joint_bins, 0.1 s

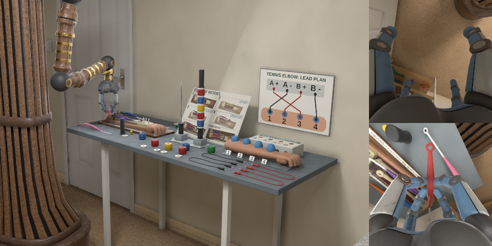R joints 19 -15 -16 119 -4 -104 -80, 419 -237 125, 0 0 -100, 27 96 0, 27, tips 0 -24 178, 22 2 178, 1 23 178, -22 -1 178. L joints -68 -29 87 111 35 -102 42, 463 521 198, 9 -7 -99, -64 -77 -1, 195, tips 0 110 179, 110 0 179, 0 -110 179, -110 0 179. Torso joints 591. Base. Camera -1962 -1677 706, 90 36 -23, 37 -93 1

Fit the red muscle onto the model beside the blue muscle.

133 132 124 127 128 124 162 16 128 128 128 128 128 128 128 128 128 128 128 128 128 128 128 128 128 128 128 255 128 128 128 128 128 128 128 128 128 128 128 128 128 128 128 128
